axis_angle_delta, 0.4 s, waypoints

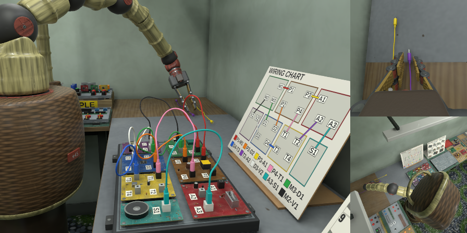R 426 635 843, 48 -31 -82, -83 -45 -32, 24. Base. Camera 711 -701 1160, -25 93 -26, 96 26 1

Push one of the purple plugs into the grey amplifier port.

position: 0.3 -0.7 -0.5; rotation: 0.36 0.70 -0.62 0.8
base: 0.0 0.0 0.0
